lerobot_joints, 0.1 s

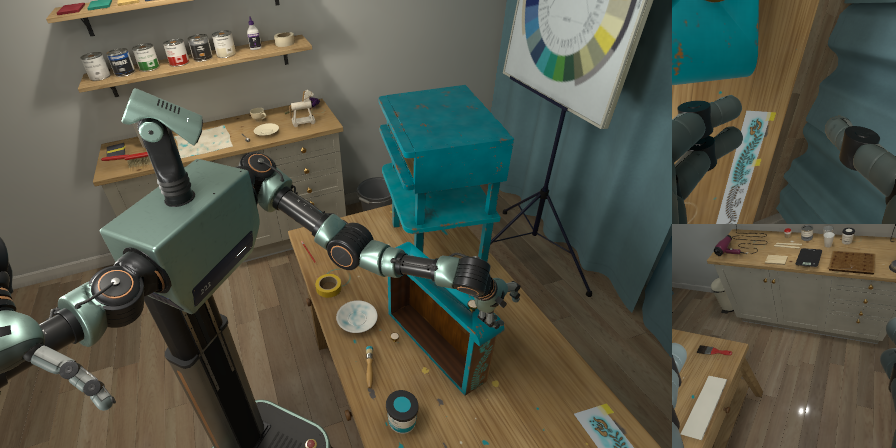R joints 64 101 120 -98 101 -46, 365 -518 861, 77 -39 -50, -47 -88 -4, 126, tips 0 -75 146, 12 74 147, -12 74 147. L joints 60 -4 42 -32 -83 -118, 754 303 381, 32 47 -82, 40 71 57, 55, tips 0 36 145, 12 -35 147, -12 -36 147. Torso joints 928. Camera 809 -561 1324, -41 67 -62, 88 47 -9
{"right_j1.pos": 63.8, "right_j2.pos": 100.7, "right_j3.pos": 119.7, "right_j4.pos": -97.9, "right_j5.pos": 101.3, "right_j6.pos": -46.3, "right_grip.pos": 100, "right_thumb_x.pos": 0.0, "right_thumb_y.pos": -74.9, "right_thumb_z.pos": 145.6, "right_index_x.pos": 11.5, "right_index_y.pos": 73.7, "right_index_z.pos": 146.7, "right_middle_x.pos": -11.5, "right_middle_y.pos": 73.7, "right_middle_z.pos": 146.7, "left_j1.pos": 59.5, "left_j2.pos": -4.4, "left_j3.pos": 42.0, "left_j4.pos": -31.8, "left_j5.pos": -82.6, "left_j6.pos": -118.2, "left_grip.pos": 43, "left_thumb_x.pos": 0.0, "left_thumb_y.pos": 36.2, "left_thumb_z.pos": 145.5, "left_index_x.pos": 11.5, "left_index_y.pos": -35.3, "left_index_z.pos": 146.6, "left_middle_x.pos": -11.5, "left_middle_y.pos": -35.7, "left_middle_z.pos": 147.1, "t1.pos": 927.8}

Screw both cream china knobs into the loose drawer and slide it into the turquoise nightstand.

{"right_j1.pos": 63.8, "right_j2.pos": 100.7, "right_j3.pos": 119.7, "right_j4.pos": -97.8, "right_j5.pos": 101.2, "right_j6.pos": -46.3, "right_grip.pos": 100, "right_thumb_x.pos": 0.0, "right_thumb_y.pos": -74.9, "right_thumb_z.pos": 145.6, "right_index_x.pos": 11.5, "right_index_y.pos": 73.6, "right_index_z.pos": 146.8, "right_middle_x.pos": -11.5, "right_middle_y.pos": 73.6, "right_middle_z.pos": 146.8, "left_j1.pos": 60.9, "left_j2.pos": -2.1, "left_j3.pos": 42.6, "left_j4.pos": -23.5, "left_j5.pos": -89.0, "left_j6.pos": -116.6, "left_grip.pos": 43, "left_thumb_x.pos": 0.0, "left_thumb_y.pos": 36.2, "left_thumb_z.pos": 145.5, "left_index_x.pos": 11.5, "left_index_y.pos": -35.2, "left_index_z.pos": 146.6, "left_middle_x.pos": -11.5, "left_middle_y.pos": -35.7, "left_middle_z.pos": 147.0, "t1.pos": 927.8}
